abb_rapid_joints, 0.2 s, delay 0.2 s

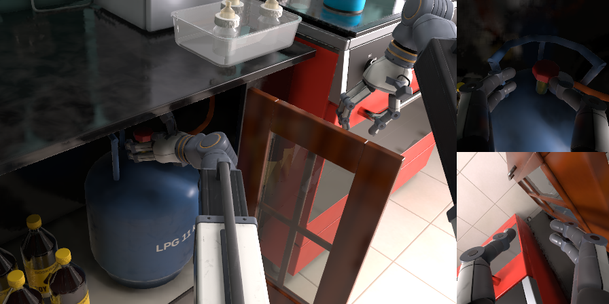R joints -3 112 248 15 -112 -90, 664 -84 710, -2 24 -97, -14 96 24, 52, tips 0 -35 146, 12 34 146, -12 34 146. L joints 4 87 113 -61 -46 162, 737 368 573, 63 67 -38, 73 -69 1, 51, tips 0 34 145, 12 -34 147, -12 -34 147. Torso joints 187. Camera -130 227 1174, 82 -5 -58, 1 -100 10
T_ROB_R: MoveAbsJ [-2.6,112.1,248.4,15.0,-112.1,-89.7], vmax, fine, tool0;
T_ROB_R: g_MoveTo 51.5;
T_ROB_R: Set_thumb [0.0,-34.7,145.7];
T_ROB_R: Set_index [11.5,33.9,146.4];
T_ROB_R: Set_middle [-11.5,33.9,146.4];
T_ROB_L: MoveAbsJ [3.7,86.9,113.1,-61.1,-45.8,161.6], vmax, fine, tool0;
T_ROB_L: g_MoveTo 51.2;
T_ROB_L: Set_thumb [0.0,34.5,145.0];
T_ROB_L: Set_index [11.5,-33.9,146.8];
T_ROB_L: Set_middle [-11.5,-33.9,146.8];
Set_torso [186.9];

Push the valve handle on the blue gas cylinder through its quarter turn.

T_ROB_R: g_MoveTo 52.0;
T_ROB_R: Set_thumb [0.0,-34.9,145.0];
T_ROB_R: Set_index [11.5,33.6,146.6];
T_ROB_R: Set_middle [-11.5,33.6,146.6];
T_ROB_L: MoveAbsJ [3.9,86.7,111.5,-61.6,-47.0,162.3], vmax, fine, tool0;
T_ROB_L: g_MoveTo 30.0;
T_ROB_L: Set_thumb [0.0,13.7,140.1];
T_ROB_L: Set_index [11.5,-33.4,146.3];
T_ROB_L: Set_middle [-11.5,-33.4,146.3];
